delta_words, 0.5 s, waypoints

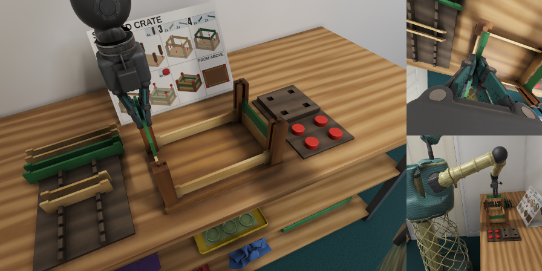R -165 348 419, 0 100 1, 93 0 38, 6. Base. Camera 1361, -6 71 70, 100 9 0

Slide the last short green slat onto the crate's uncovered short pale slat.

R right 1 down 26 close 6 B500500500
